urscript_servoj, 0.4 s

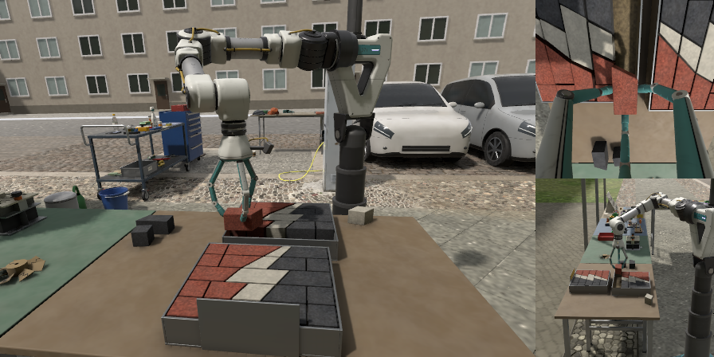R joints 62 96 -85 99 -91 66 -123, 336 -541 109, 0 0 -100, 60 -80 0, 53, tips 0 -29 199, 27 15 199, -33 20 199. Torso joints 473. Base. Camera 1026 -657 404, -92 26 -28, 28 96 -2
servoj([1.0751, 1.6802, -1.4920, 1.7365, -1.5942, 1.1498, -2.1488])
rq_move(178)
set_thumb([0.000, -0.029, 0.199])
set_index([0.027, 0.015, 0.199])
set_middle([-0.033, 0.020, 0.199])
set_torso([0.473])
set_base([0.000, 0.000, 0.0000])

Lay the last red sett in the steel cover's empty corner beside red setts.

servoj([1.0418, 1.6453, -1.5200, 1.7058, -1.6044, 1.0902, -2.1269])
rq_move(199)
set_thumb([0.001, -0.001, 0.190])
set_index([-0.009, -0.012, 0.183])
set_middle([-0.004, 0.001, 0.190])
